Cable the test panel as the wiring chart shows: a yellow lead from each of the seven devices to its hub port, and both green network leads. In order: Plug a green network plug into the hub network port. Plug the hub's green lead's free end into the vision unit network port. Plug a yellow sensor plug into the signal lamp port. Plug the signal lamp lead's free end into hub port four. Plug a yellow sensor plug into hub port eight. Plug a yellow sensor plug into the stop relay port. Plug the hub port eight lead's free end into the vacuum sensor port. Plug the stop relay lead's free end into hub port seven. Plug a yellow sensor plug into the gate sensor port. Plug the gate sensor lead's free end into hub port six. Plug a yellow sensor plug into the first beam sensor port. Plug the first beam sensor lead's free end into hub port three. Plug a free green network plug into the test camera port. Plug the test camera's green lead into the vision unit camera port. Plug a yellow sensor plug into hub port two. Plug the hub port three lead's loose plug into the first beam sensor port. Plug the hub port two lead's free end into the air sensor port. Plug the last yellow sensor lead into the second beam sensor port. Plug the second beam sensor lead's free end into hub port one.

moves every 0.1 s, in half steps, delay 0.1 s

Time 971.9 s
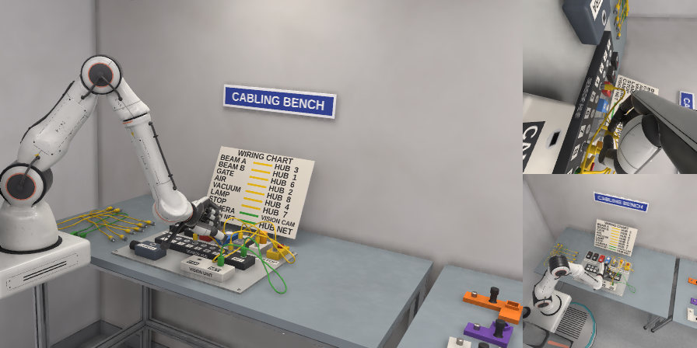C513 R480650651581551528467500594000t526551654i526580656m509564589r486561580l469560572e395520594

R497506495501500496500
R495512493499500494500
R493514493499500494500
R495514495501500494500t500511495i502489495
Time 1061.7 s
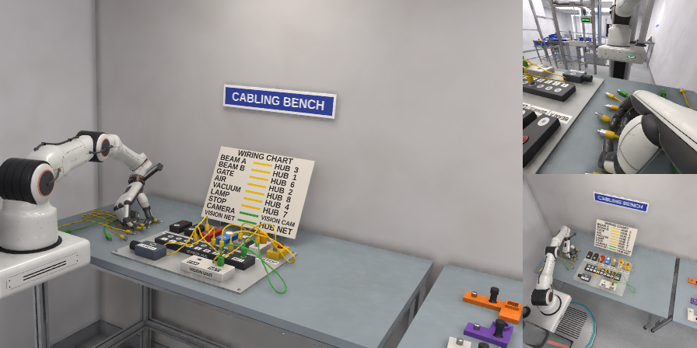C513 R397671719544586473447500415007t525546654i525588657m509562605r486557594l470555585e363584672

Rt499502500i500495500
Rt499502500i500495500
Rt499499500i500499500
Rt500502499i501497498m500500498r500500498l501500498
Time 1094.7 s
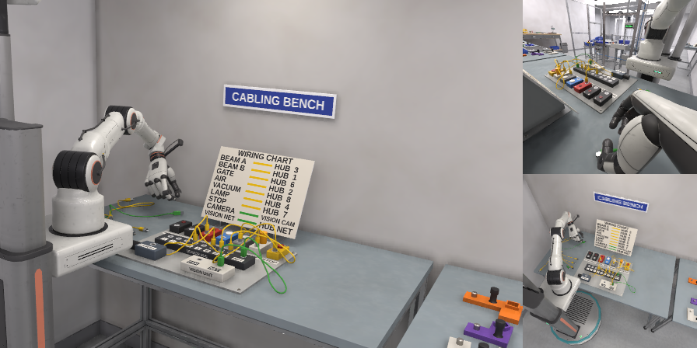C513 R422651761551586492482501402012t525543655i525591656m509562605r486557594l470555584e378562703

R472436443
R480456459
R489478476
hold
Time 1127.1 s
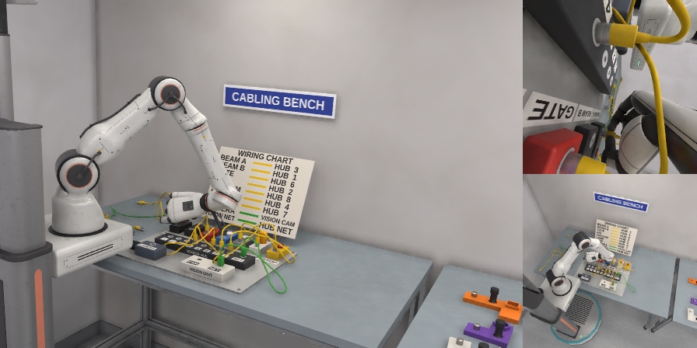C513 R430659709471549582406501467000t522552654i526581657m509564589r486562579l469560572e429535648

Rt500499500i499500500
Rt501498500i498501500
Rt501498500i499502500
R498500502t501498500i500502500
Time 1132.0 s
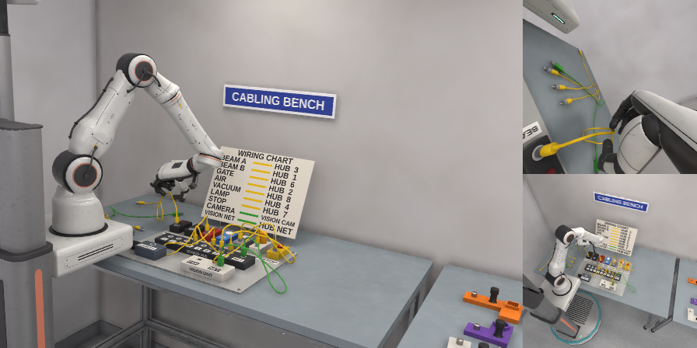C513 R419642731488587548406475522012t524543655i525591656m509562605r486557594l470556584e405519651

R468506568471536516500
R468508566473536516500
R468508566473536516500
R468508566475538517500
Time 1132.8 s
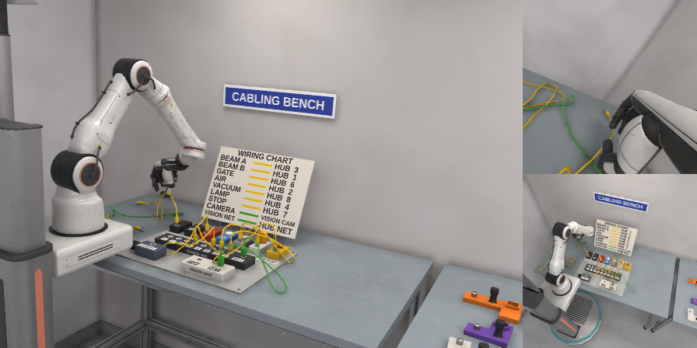C513 R405647760480597513441478577012t524543655i525591656m509562605r486557594l470556584e399523665

R468508568481540519500
R470508568483542520500
R470508566483542520500
R468510566483544522500
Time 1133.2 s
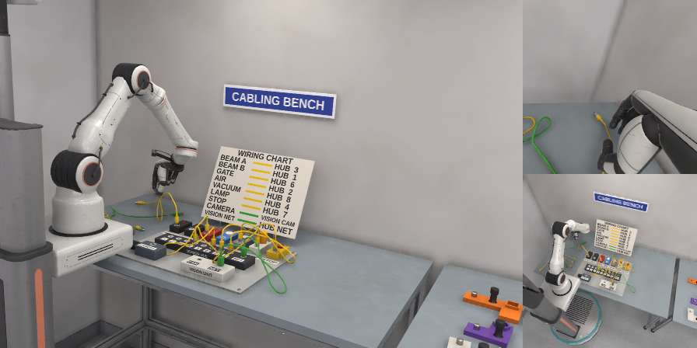C513 R398649775468595504470485594012t524543655i525591656m509562605r486557594l470556584e396528673

R468510566485544522500
R469516558489538519500
R473522549492532515500
R476530537494524511500
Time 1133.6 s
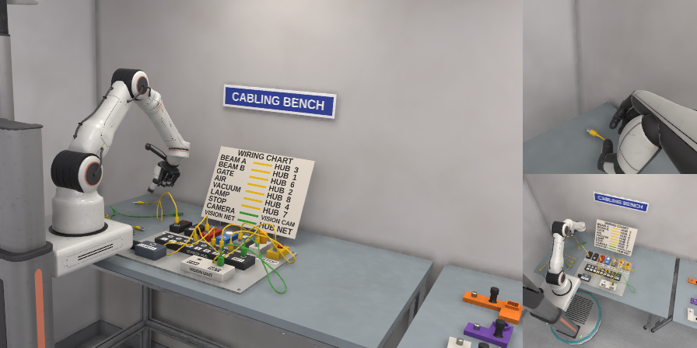C513 R390652789454589504501496600012t524543655i525591656m509562605r486557594l470556584e393532680

R482534526497518508500
R488534512499510504500
R492530503
R496524499
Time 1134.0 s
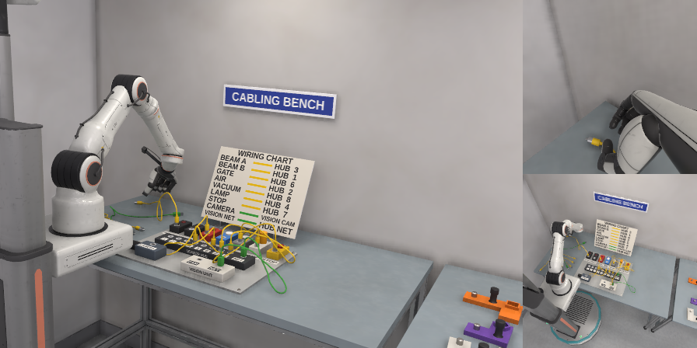C513 R385659795449586507514501599012t524543655i525591656m509562605r486557594l470556584e391537685

R498514498
R500506498502502500500
hold
hold
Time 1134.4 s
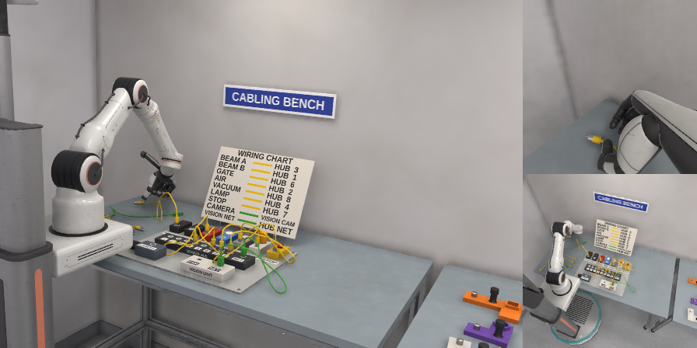C513 R385663796449586508515500599012t524543655i525591656m509562605r486557594l470556584e392539687

hold
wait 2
R501496496
hold
hold
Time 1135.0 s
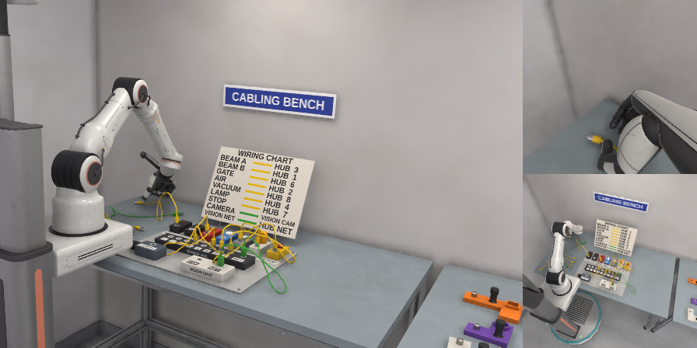C513 R385663795449585508515500599012t524543655i525591656m509562605r486557594l470556584e392539686

R503498496
hold
R498498498
R490504499500498500500
R480510497500496500500
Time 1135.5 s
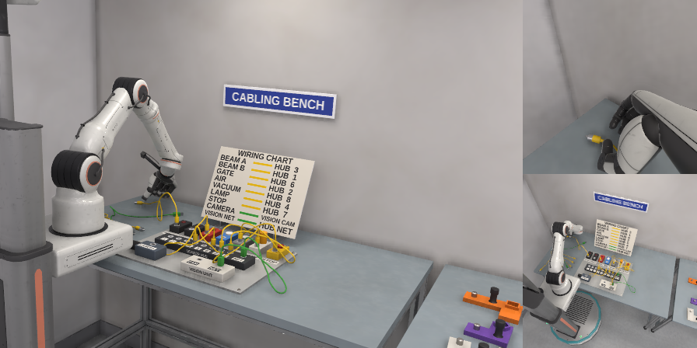C513 R385663795449585508515500599012t524543655i525591656m509562605r486557594l470556584e392539686

R470518498500494500500
R466522499500492498500
R474524498
R486522498
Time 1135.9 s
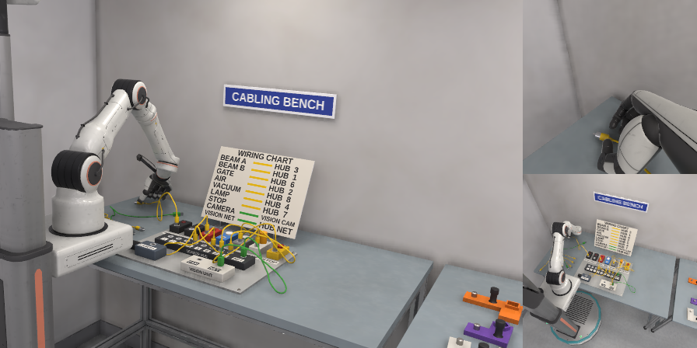C513 R379667795449586505511500599012t524543655i525591656m509562605r486557594l470556584e390541689

R496516497
R500510498
hold
hold
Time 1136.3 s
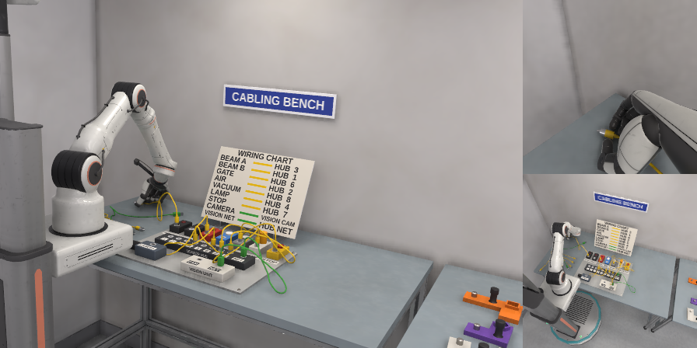C513 R377671795449586505510500599012t525543655i525591656m509562605r486557594l470556584e389544690

hold
Rt500505500i501496500
Ri501495500
hold
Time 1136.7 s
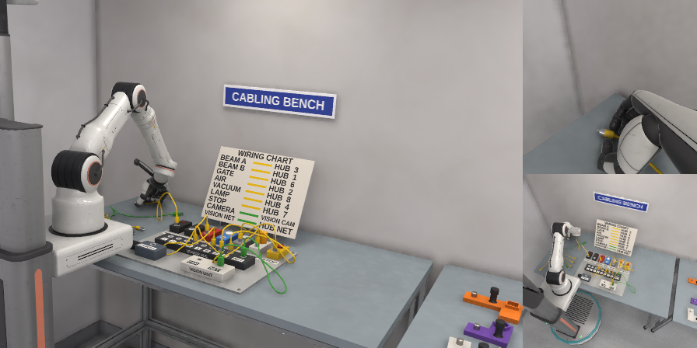C513 R377671795449586505510500599011t525544655i525590656m509562605r486557594l470556584e390544690

R500500498t499503500i500495500
Ri500495500
Ri500495500
Rt499503500i500499500
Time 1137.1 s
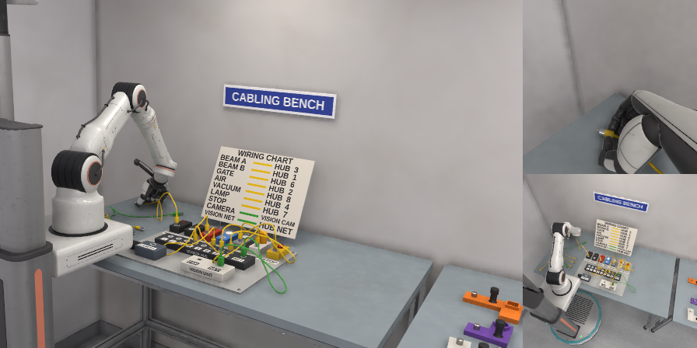C513 R377671795449586505510500599003t525548655i525584657m509562605r486557594l470556584e390544691

Rt499500499i500499499
Rt500502498i501497498m500500497r500501497l500500498
Rt500504497i501494497m500499495r500500496l501500496
Ri501495498r500500496
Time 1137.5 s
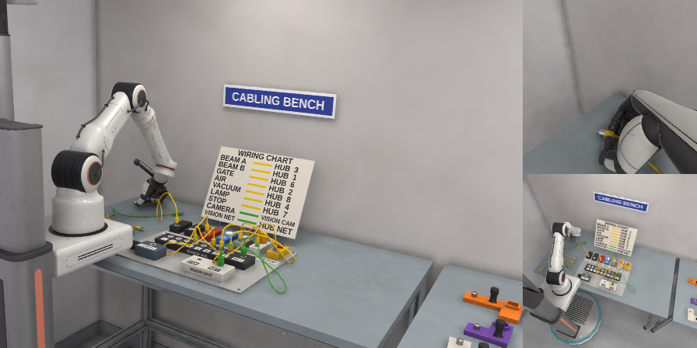C513 R377672795449586505510500599002t525549654i526583656m509562605r486557593l470556584e389544691

Rt500503499i500497499m500500495r500500496l501501496
Rt500501500i500499500m500500495r500500496l501501496
Rr500500496l500501497
Rm500501497r499501497l500501497
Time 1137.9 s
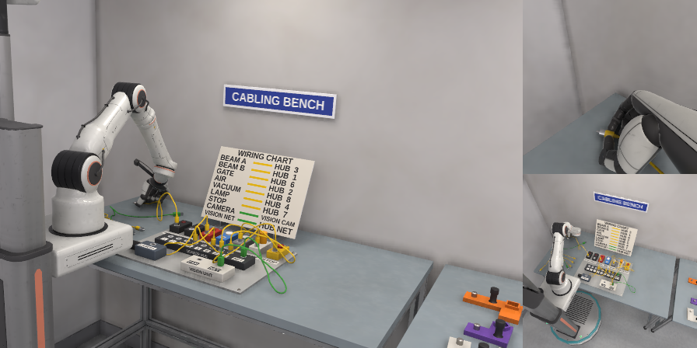C513 R377672795449586505510500599001t525549654i526581656m509561598r486557587l470557578e390544691

Rt500504499i500496498r499502498l500501499
R501494496t500507498i501493497m500501498
R501486496t501510496i502491495m500501497r500502498l500501498
R500472498m500501497r500501497l500501497
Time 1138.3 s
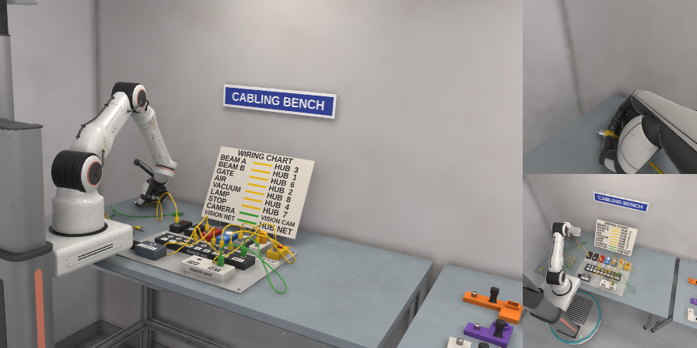C513 R377671795449586505510500599001t525550654i526581656m509562594r486558584l470558576e390543690

R500458498502498500500t501510496i502490495m500501497r500501497
R503444496504498501500i501490496m500501497r500501497
R505436493506498499500l500500499
R508432489510496498500t502511496i502490495r499502498
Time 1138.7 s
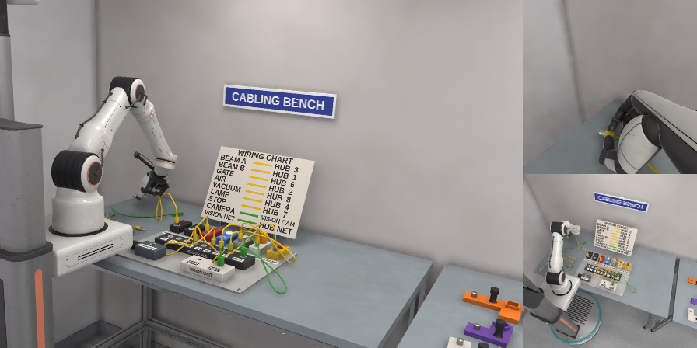C513 R377662795449586507510498599001t525550654i526580656m509564590r486560581l469559573e389539687

R510436485514496498500t502513494i503488493
R514444484519496497500t502516493i503485492
R517450482523496495500t502518492i503483491
R519458481523498493500t503520490i503481489
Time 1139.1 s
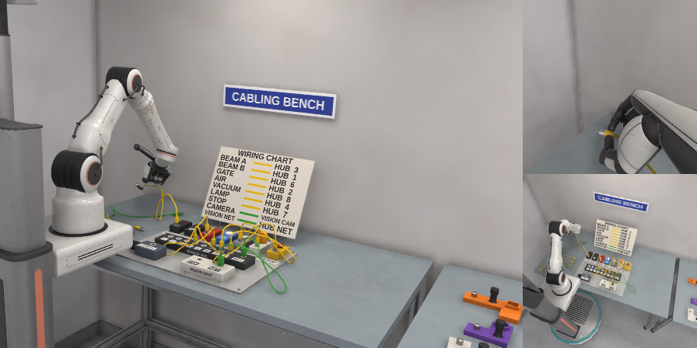C513 R380649793452586516507485599000t525551654i526580656m509564589r485561580l469559573e388530679

R523464479524500491500t503522489i504479488
R523468479524500489500
R525474481524502489500
R529480480522504487500t503522488
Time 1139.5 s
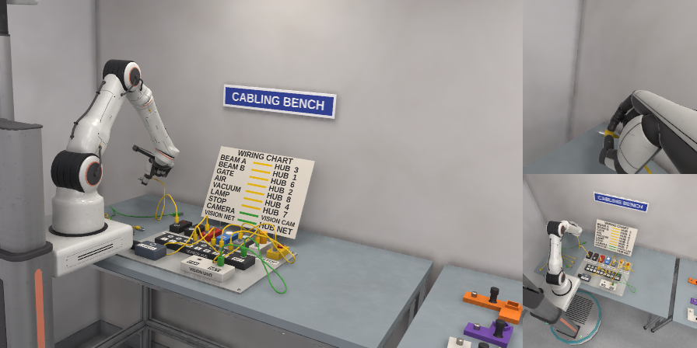C513 R385641790459585532505467594000t525551654i527580656m509564589r485561580l469559573e388525673

R531484478520506485500
R534486477521508483500
R536488477519512481500
R540488476517514478500
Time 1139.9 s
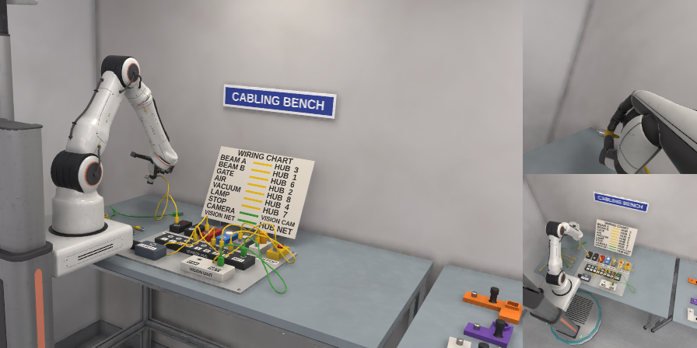C513 R393637786472583548505452587000t525551654i527580656m509564589r485561580l469559573e388521668

R543488472516514476500
R545490468512516473500
R543490470510518475500
R539490471507516477500
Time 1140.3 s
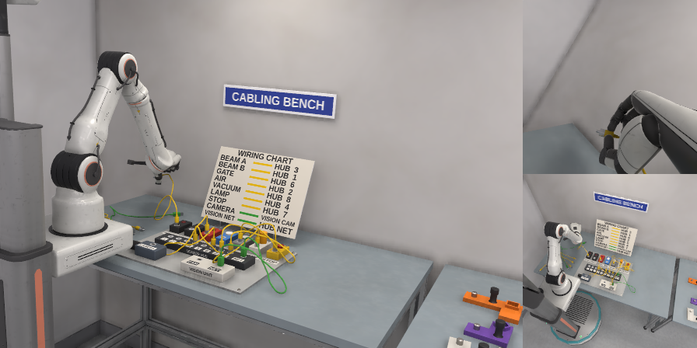C513 R403635781493581558505442581000t525551654i527580656m509564589r485561580l469559573e387518663

R532492476505514481500
R523494483504510486500
R514496490501506492500
Rt503521489i503481489l501501499
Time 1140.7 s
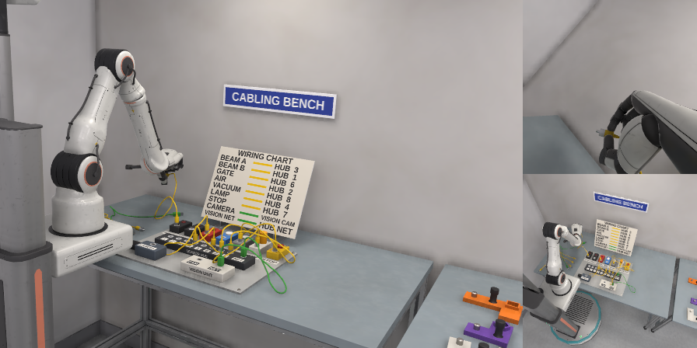C513 R410633777508578562505438578000t525551654i527580656m509564589r485561580l469559573e386516660

R501498496t503517491i503485491m500500498r500501498l500501499
R500498498t502513494i501488494m500501497r500501497l500501498
Rt501510495i499491495m500501498r500501498
Rr500501500l501500500
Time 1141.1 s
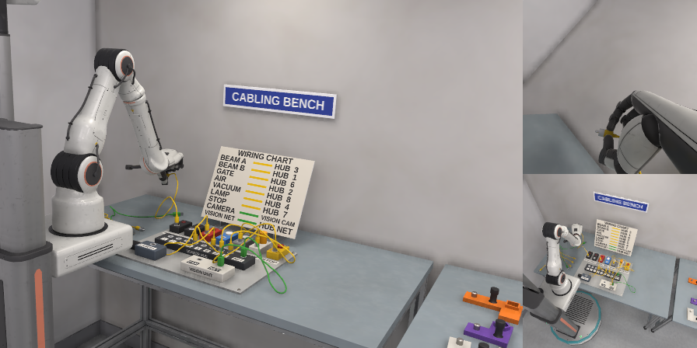C513 R411633777509578561505438578001t526551654i527580656m509565587r485562578l468560571e386516660

Rm500499501r500500501
B499500500
B492497500
B479491500
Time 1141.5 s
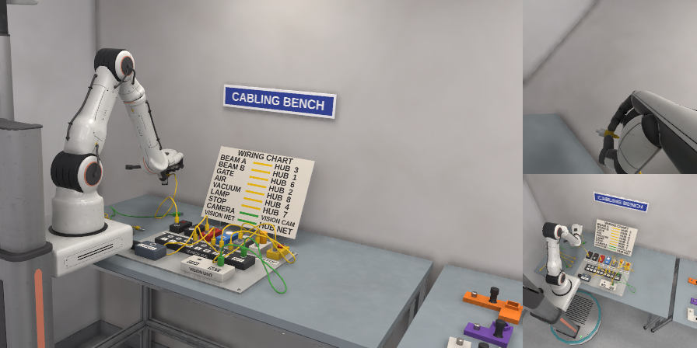C513 R411633777509579561505438579000t526551654i526580656m509564588r486562578l468560571e386516660

B465485500
R501494490502500498500m500500501l501499501 B454481500
R501496494 B448479500
B446478500
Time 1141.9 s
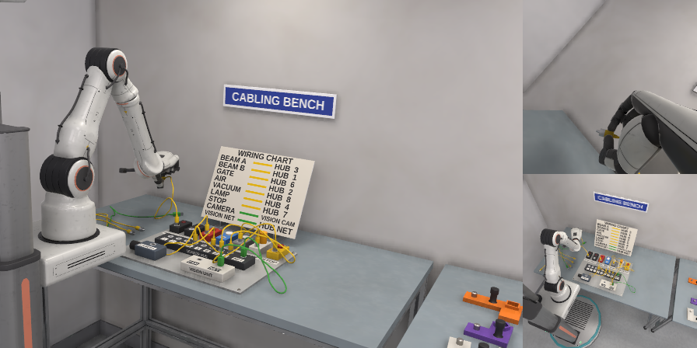C513 R408633759510578561504438578000t526551654i526580656m509564588r486562579l469560572e384516645

B448479500
B454481500
R500500500 B463485500
B475490500
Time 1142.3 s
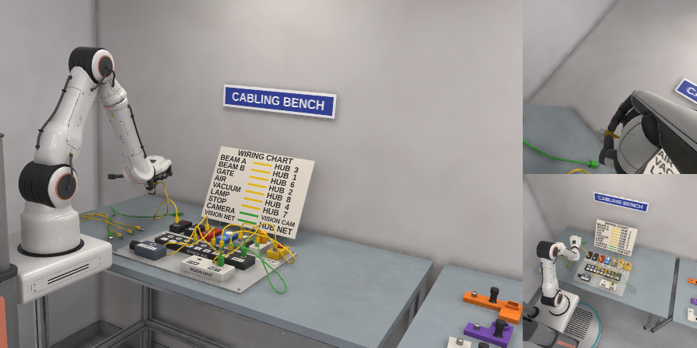C513 R405633736510578562504438578000t526551654i526580656m509564589r486562579l469559572e380516621

B488496500
hold
hold
hold
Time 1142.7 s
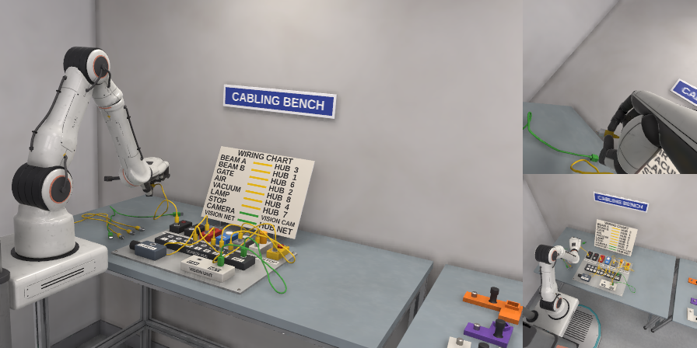C513 R404633731510578562504438578000t526551654i526580656m509564589r486562579l469559572e379516614

hold
R505496493501502496500
R514496488499506492500
R523492479500510488500
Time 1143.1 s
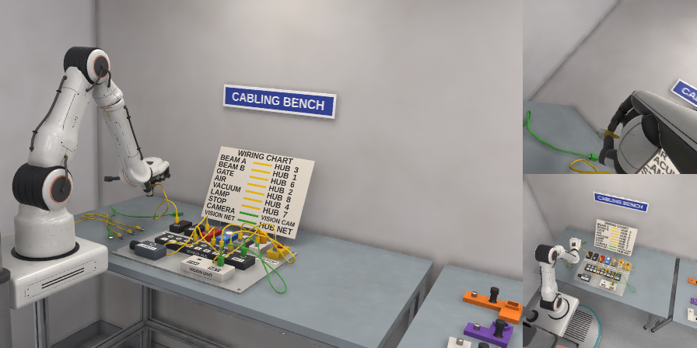C513 R405633731512578561504438578000t526551654i526580656m509564589r486562579l469559572e379516614

R530490472498514484500
R540490461497518477500
R547488456494522473500t502512495i502489494
R549488453492524473500t502511495
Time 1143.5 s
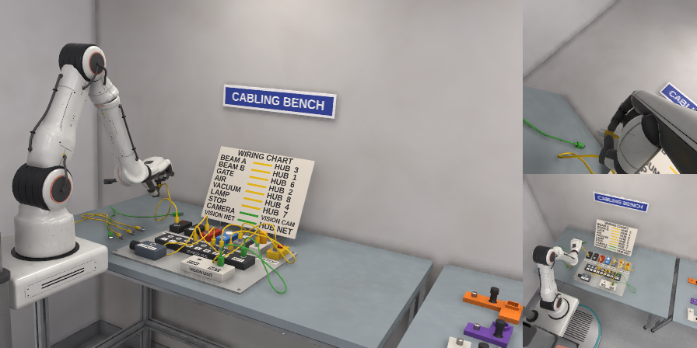C513 R414631724529576558504438579000t526551654i526580656m509564589r486562579l469559572e377514611

R548488450490524474500t502513494i503488493
R546488448486524474500t502515493i503485492
R546488446483524475500t502518491i503483490
R542490446481522477500t502520490i503481489
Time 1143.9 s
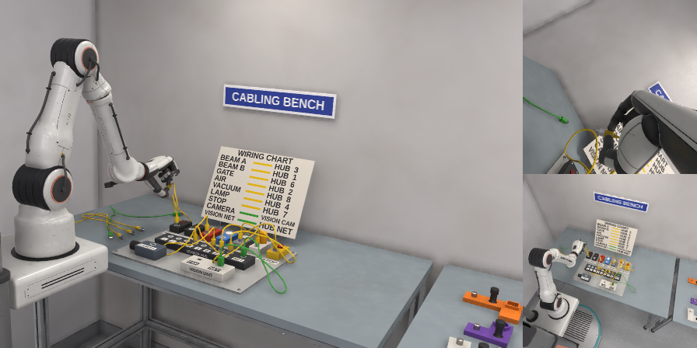C513 R425629713552572545507444583000t526551654i526580656m509564589r486562579l469559572e374511605

R540492445479522477500t503522489i505480488
R538494445479522479500i504480488
R536496445476522482500
R535500442474520484500
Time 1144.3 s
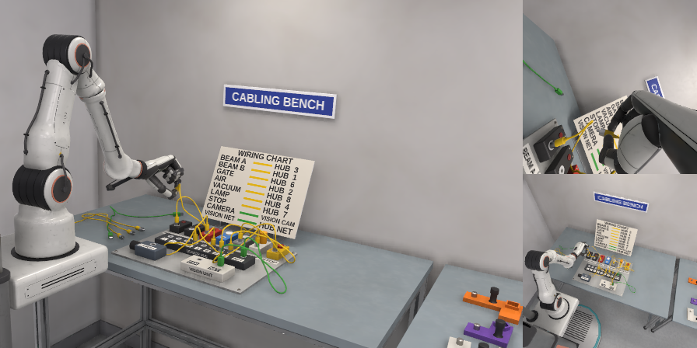C513 R435627700569568525512455589000t526551654i526580656m509564589r486562579l469559572e371509600

R531504440472520484500
R531510438470520485500
R530512436470520487500
R528516433467520489500
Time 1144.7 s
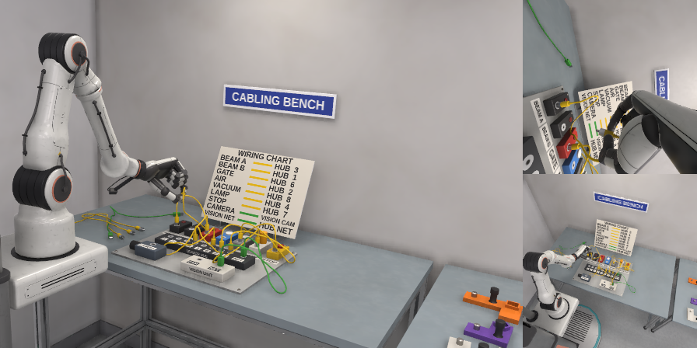C513 R442628686578563501521472594000t526551654i527580656m509564589r486562579l469559572e369508597

R526520433465518489500
R521528440469516491500
R515534450475514494500t501523488i503478487
R512540461478510497500
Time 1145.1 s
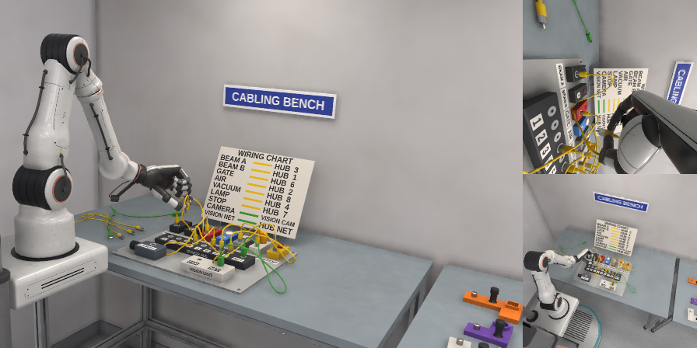C513 R447633672580556479531492595000t526551654i527580656m509564589r486562579l469559572e370509599

R508542475484508498500
R504546486t502521489i503479488
R501548496t502519490i503481489
R500544498t501517492i502483491
